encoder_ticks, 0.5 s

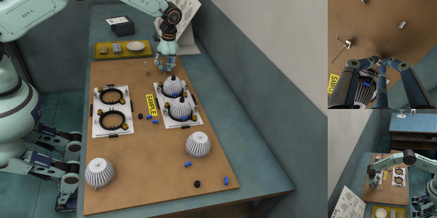R joints -6 46 63 -2 62 8, 610 68 42, -1 0 -100, 100 -2 -1, 7, tips 0 -18 147, 7 4 146, -7 4 147. Torso joints 206. Base. Camera 377 -807 637, 19 70 -69, 98 -22 4
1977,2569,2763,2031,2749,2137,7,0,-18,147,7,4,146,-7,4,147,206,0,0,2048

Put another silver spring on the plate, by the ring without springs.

1996,2489,2802,2035,2790,2115,0,0,-15,145,3,1,144,-4,0,145,206,0,0,2048
